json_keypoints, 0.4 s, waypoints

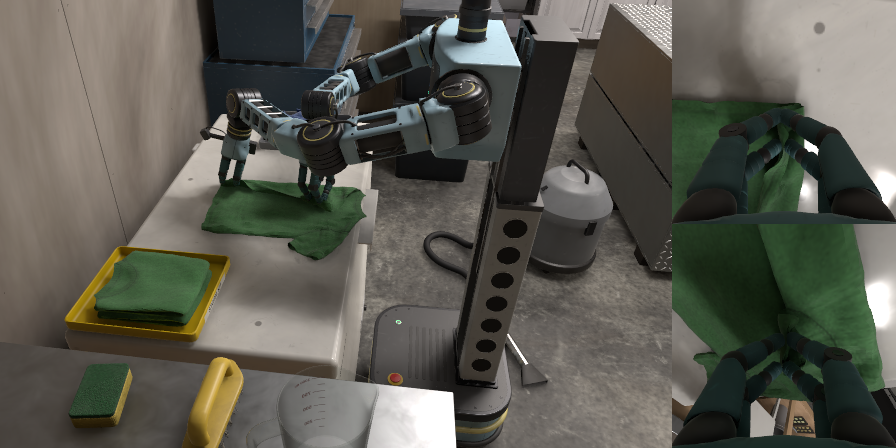R 381 104 37, -1 25 -97, -46 -86 -22, 0, tips 18 -6 131, 19 9 132, -19 5 132, -19 -10 131. L 616 47 32, 26 0 -97, 9 -100 2, 0, tips 19 2 131, 19 -7 132, -19 -9 128, -19 7 128. Base. Camera 193 1212 764, 10 -80 -59, -99 -13 1
{"right": {"points": [381.6, 73.9, 153.1, 385.4, 112.9, 39.3, 376.1, 95.8, 34.8], "thumb": [17.9, -5.9, 131.2], "index": [18.6, 9.0, 132.0], "middle": [-18.6, 5.3, 132.0], "ring": [-18.6, -9.7, 131.1]}, "left": {"points": [584.6, 47.4, 147.7, 616.6, 37.4, 32.0, 614.8, 57.3, 31.5], "thumb": [18.5, 1.5, 131.0], "index": [18.6, -7.4, 132.4], "middle": [-18.6, -9.2, 128.2], "ring": [-18.6, 6.9, 128.3]}, "base": [0.0, 0.0, 0.000]}

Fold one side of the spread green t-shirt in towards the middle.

{"right": {"points": [381.1, 73.8, 152.2, 385.2, 113.0, 38.3, 375.8, 95.7, 33.9], "thumb": [18.5, 22.6, 111.6], "index": [18.6, -32.6, 99.1], "middle": [-18.6, -33.7, 98.3], "ring": [-18.6, 31.2, 100.2]}, "left": {"points": [584.5, 46.8, 147.8, 616.3, 37.3, 32.0, 614.5, 57.7, 31.7], "thumb": [18.5, -26.8, 110.8], "index": [18.6, 34.1, 97.7], "middle": [-18.6, 22.8, 105.2], "ring": [-18.6, -25.0, 105.2]}, "base": [0.0, -0.3, 0.000]}
